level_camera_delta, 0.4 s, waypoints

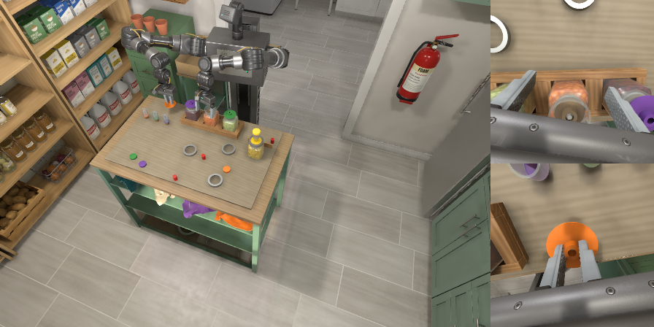R -485 1248 1405, 0 100 -1, -94 0 35, 20. L -242 1170 1227, -12 98 -17, -81 0 58, 98. Base. Camera 1341, -1 80 59, 100 1 0

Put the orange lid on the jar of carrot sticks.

R593389457501494500496 L577565416513447494500
